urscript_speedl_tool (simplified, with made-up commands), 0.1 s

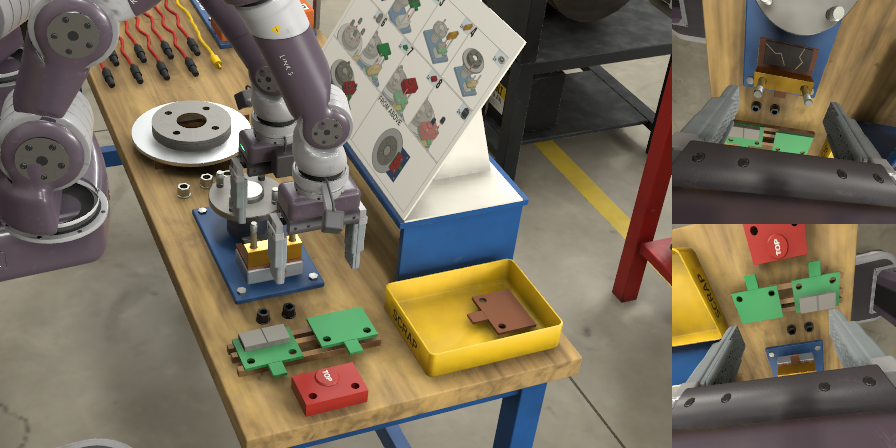R 23 909 1152, 0 100 0, -93 0 -37, 94. L -36 932 1311, 0 100 0, 93 0 37, 94. Base. Camera 1070, 3 59 81, 100 -6 0

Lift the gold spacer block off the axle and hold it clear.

right: speedl(in_tool([0.000, 0.000, 0.000, 0.00, 0.00, 0.00]), a=5)
right: rq_move(1)
left: speedl(in_tool([0.003, -0.001, 0.142, 0.01, 0.01, 0.04]), a=5)
left: rq_move(0)
set_base([0.000, 0.000, 0.00])
